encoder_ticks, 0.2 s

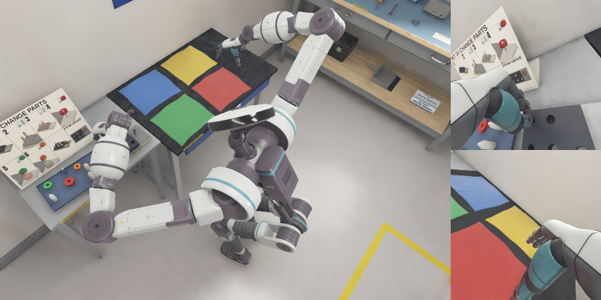R joints 47 137 -41 115 -29 19 152, 544 -630 959, 0 0 -100, 100 0 0, 119, tips 21 -14 152, 30 130 154, 6 130 155. L joints 116 45 -72 112 49 -95 71, 788 166 901, 1 6 -100, -98 -22 -2, 0, tips 21 -45 153, 30 -59 153, 5 -69 155. Torso joints 276. Base. Camera -53 646 2158, 21 -50 -84, -87 -48 7
2579,3610,1580,3354,1714,2266,3778,119,21,-14,152,30,130,154,6,130,155,3370,2564,1224,3326,2608,970,2858,0,21,-45,153,30,-59,153,5,-69,155,276,0,0,2048

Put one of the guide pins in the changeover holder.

2579,3609,1579,3353,1714,2267,3778,119,21,-14,152,30,130,154,6,130,155,3365,2564,1222,3326,2603,973,2859,0,21,-55,150,29,-55,151,6,-62,152,276,0,0,2048
